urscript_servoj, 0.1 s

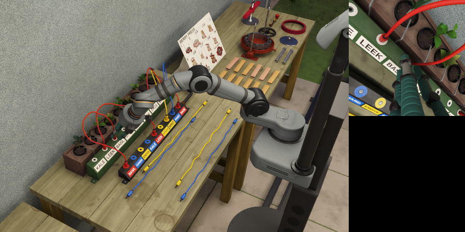R joints -6 -32 53 68 -41 44 -44, 733 308 110, 50 1 -87, 87 1 50, 28. Torso joints 754. Base. Camera -121 1398 1417, 35 -67 -66, -87 -49 3
servoj([-0.1096, -0.5537, 0.9240, 1.1925, -0.7123, 0.7657, -0.7688])
rq_move(200)
set_torso([0.754])
set_base([0.000, 0.000, 0.0000])

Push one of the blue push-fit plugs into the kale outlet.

servoj([-0.1055, -0.5691, 0.8636, 1.2293, -0.7111, 0.7968, -0.7825])
set_base([0.000, 0.000, 0.0003])
